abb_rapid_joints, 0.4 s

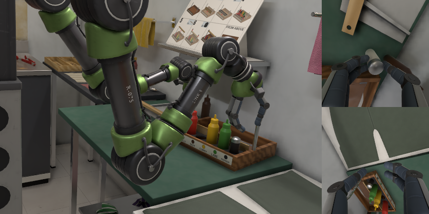R joints -4 10 135 -15 -92 -169, 532 -225 226, 24 -6 -97, -94 24 -24, 39, tips 0 -28 145, 12 27 146, -12 27 146. L joints 6 30 76 -16 -51 -161, 763 325 88, 27 10 -96, 89 34 29, 26, tips 0 21 144, 12 -22 146, -12 -21 146. Torso joints 608. Base. Camera -210 -881 532, 53 80 -28, 84 -53 10
T_ROB_R: MoveAbsJ [-4.3,10.0,135.1,-14.7,-92.1,-169.3], vmax, fine, tool0;
T_ROB_R: g_MoveTo 38.8;
T_ROB_R: Set_thumb [0.0,-28.4,145.3];
T_ROB_R: Set_index [11.5,27.5,146.4];
T_ROB_R: Set_middle [-11.5,27.4,146.4];
T_ROB_L: MoveAbsJ [5.9,29.9,76.3,-16.0,-51.1,-161.5], vmax, fine, tool0;
T_ROB_L: g_MoveTo 25.5;
T_ROB_L: Set_thumb [0.0,21.2,144.3];
T_ROB_L: Set_index [11.5,-21.7,146.3];
T_ROB_L: Set_middle [-11.5,-21.2,146.3];
Set_torso [608.4];
Set_base [0.0,0.0,0.0];

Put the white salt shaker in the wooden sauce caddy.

T_ROB_R: g_MoveTo 39.0;
T_ROB_R: Set_thumb [0.0,-27.9,145.3];
T_ROB_R: Set_index [11.5,27.0,146.4];
T_ROB_L: MoveAbsJ [5.2,19.9,98.3,-15.5,-63.2,-163.5], vmax, fine, tool0;
T_ROB_L: g_MoveTo 10.7;
T_ROB_L: Set_thumb [0.0,10.6,141.4];
T_ROB_L: Set_index [11.5,-11.0,143.2];
T_ROB_L: Set_middle [-11.5,-12.6,143.9];
Set_base [0.0,0.2,0.0];
